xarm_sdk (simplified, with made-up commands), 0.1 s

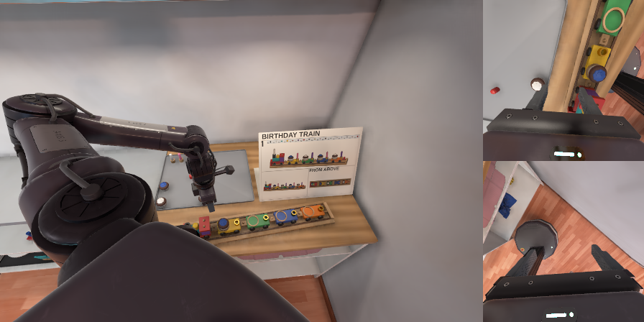R 264 -361 272, 0 0 -100, 0 -100 0, 110. L 289 377 109, 0 0 -100, -51 -86 0, 61. Base. Head 42 48. Camera 111 53 721, 49 45 -74, 67 -74 0
right.set_servo_cartesian([263.6, -360.9, 272.1, -179.9, 0.2, 0.1])
right.set_gripper_position(850)
left.set_servo_cartesian([289.1, 376.6, 109.2, 180.0, -0.2, -30.7])
left.set_gripper_position(471)
base.move(0.0, 0.0, 0.0)
head.move(42.4, 48.0)

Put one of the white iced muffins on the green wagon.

right.set_servo_cartesian([263.6, -360.5, 272.3, -179.9, 0.2, 0.1])
left.set_servo_cartesian([298.7, 429.7, 99.5, 179.9, -0.2, -36.2])
